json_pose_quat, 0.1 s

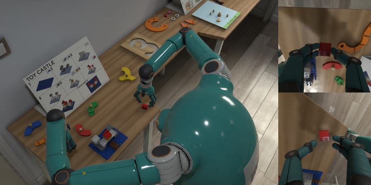R 362 -175 51, -1 0 -100, -98 -20 1, 41, tips 0 -30 145, 12 28 146, -12 28 146. L 538 257 75, 0 0 -100, 99 -15 0, 26, tips 0 22 145, 12 -21 147, -12 -21 146. Base. Camera -56 599 1195, 32 -55 -77, -86 -52 1
{"right": {"position": [0.362, -0.175, 0.051], "rotation": [0.001, 0.774, -0.633, -0.004], "gripper": 0.041, "thumb": [0.000, -0.030, 0.145], "index": [0.012, 0.028, 0.146], "middle": [-0.012, 0.028, 0.146]}, "left": {"position": [0.538, 0.257, 0.075], "rotation": [0.000, -0.758, -0.653, -0.002], "gripper": 0.026, "thumb": [0.000, 0.022, 0.145], "index": [0.012, -0.021, 0.147], "middle": [-0.012, -0.021, 0.146]}, "base": [0.000, 0.000, 0.000]}

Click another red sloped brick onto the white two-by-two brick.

{"right": {"thumb": [0.000, -0.029, 0.145]}, "left": {"position": [0.515, 0.227, 0.109], "rotation": [0.004, -0.752, -0.659, -0.002], "gripper": 0.012, "thumb": [0.000, 0.007, 0.139], "index": [0.012, -0.007, 0.142], "middle": [-0.012, -0.009, 0.142]}}
